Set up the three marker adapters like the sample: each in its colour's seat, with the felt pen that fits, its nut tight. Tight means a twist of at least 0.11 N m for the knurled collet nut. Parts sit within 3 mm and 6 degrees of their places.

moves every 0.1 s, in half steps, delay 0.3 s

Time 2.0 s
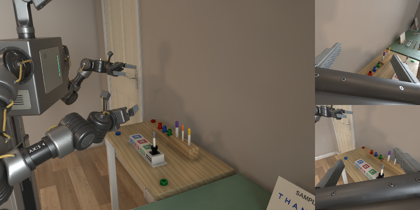C516 R467568487522507597595476481110e404575379 L462552625590507457456518412110e357591648

hold
B498500506
B493500521
L497500501 B487500539
R497498503 L492498504 B482499554
R494496504 B480499558
R497498503 B482499551
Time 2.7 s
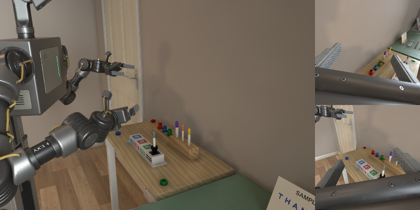C516 R467568491518507598596477484110e406575380 L457552628591507460460518410110e354591648

B487500537
B494500518
R506502496 L508502496
R503502497 L507502498
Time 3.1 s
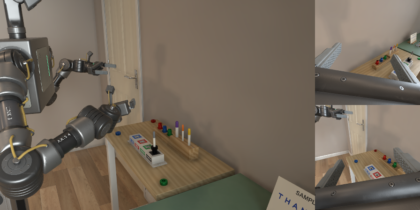C516 R461567509502507600597476500110e422575390 L427552642597507476475518405110e321591644

hold
hold
hold
hold
